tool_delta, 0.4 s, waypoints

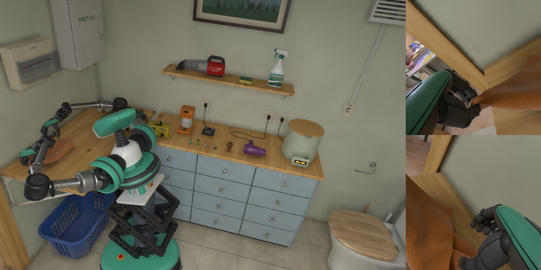R -880 1018 1492, -4 100 -2, -98 -4 -21, 56, tips 15 11 124, 21 82 125, 4 82 125, -13 83 121, -27 85 109. L -881 1035 1234, -18 98 1, 98 18 -4, 0, tips 16 -43 122, 20 -58 126, 4 -56 125, -13 -50 122, -27 -53 110. Base. Camera 2011, 5 52 85, 99 -10 0

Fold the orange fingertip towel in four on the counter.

R522560538503499508500t500500500i500500500m500501500r500500500 L482502506500500501500t502486494i500512495m500505497r500498500l500499500 B500500500
